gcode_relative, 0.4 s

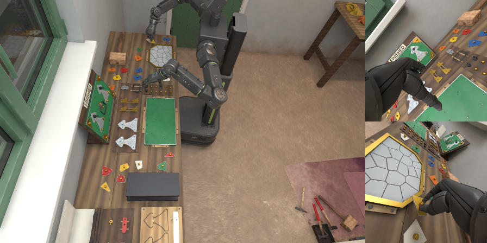R 472 -202 61, 1 -1 -100, 25 97 -1, 0, tips 13 30 105, 13 49 106, 5 37 55, -8 34 49, -18 34 44. L 354 433 224, 0 0 -100, -100 0 0, 81, tips 13 10 103, 18 -89 104, 3 -90 105, -11 -90 102, -24 -88 86. Base. Camera 206 1384 1251, -4 -58 -81, -99 -10 11

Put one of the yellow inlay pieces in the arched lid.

T1 G91 G1 X-93.9 Y57.2 Z-1.9 A0.2 B0.0 C9.5 S0.1
T1 M100 (ring) 0.1 1.3 -1.3
